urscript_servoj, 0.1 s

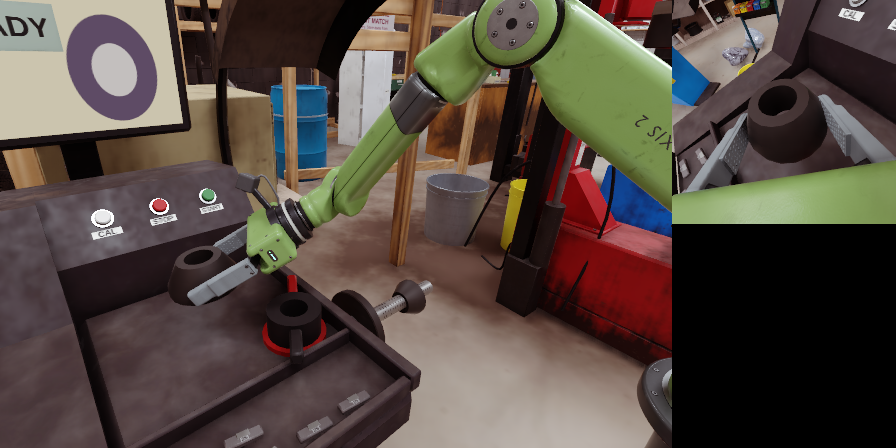R joints -21 51 93 95 47 28, 509 347 951, 35 79 -50, 92 -40 1, 87. Camera 36 456 1243, 74 -53 -42, -58 -82 2
servoj([-0.3601, 0.8834, 1.6195, 1.6613, 0.8181, 0.4855])
rq_move(43)

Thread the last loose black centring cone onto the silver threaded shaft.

servoj([-0.2726, 0.8135, 1.6780, 1.5488, 0.7130, 0.5449])
rq_move(93)
